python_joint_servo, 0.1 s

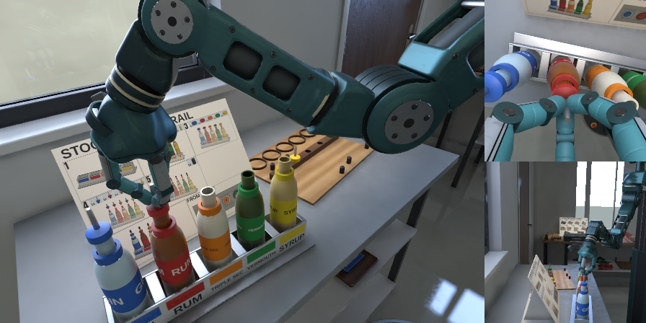R joints -30 39 84 3 -81 166, 570 266 257, 10 -8 -99, -74 -67 -2, 0, tips 0 -8 151, 9 5 151, -6 4 151. Torso joints 783. Base. Camera 293 481 503, 42 -74 -52, -89 -46 -6
arm.servo_j([-0.520, 0.674, 1.466, 0.047, -1.418, 2.893])
arm.gripper.move(0.000)
arm.move_thumb(0.000, -0.008, 0.151)
arm.move_index(0.009, 0.005, 0.151)
arm.move_middle(-0.006, 0.004, 0.151)
torso.move(0.783)
base.move(0.000, 0.000, 0.000)

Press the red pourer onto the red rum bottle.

arm.servo_j([-0.519, 0.669, 1.419, 0.049, -1.377, 2.891])
arm.gripper.move(0.036)
arm.move_thumb(0.001, 0.019, 0.132)
arm.move_index(-0.025, -0.017, 0.117)
arm.move_middle(0.026, -0.014, 0.122)
